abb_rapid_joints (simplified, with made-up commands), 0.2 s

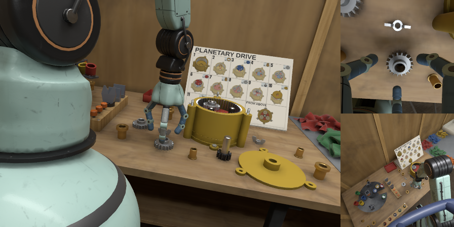R joints 25 26 133 14 15 78, 296 -148 46, -1 0 -100, -44 -90 0, 75, tips 0 -46 147, 40 22 146, -40 22 146. Torso joints 268. Base. Camera -334 -211 342, 93 7 -35, 12 -99 12
MoveAbsJ [24.5,25.9,132.8,14.0,14.5,77.9], v10, fine, tool0;
g_MoveTo 75.2;
Set_thumb [0.0,-45.7,146.8];
Set_index [39.9,22.4,146.2];
Set_middle [-39.6,22.3,146.2];
Set_torso [268.1];
Set_base [0.0,0.0,0.0];

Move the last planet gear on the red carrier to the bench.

MoveAbsJ [25.3,18.5,131.5,9.3,23.1,87.8], v300, fine, tool0;
g_MoveTo 74.7;
Set_thumb [0.0,-45.2,146.4];
Set_index [40.1,22.2,146.2];
Set_middle [-39.3,22.1,146.1];
Set_base [0.0,0.1,0.0];
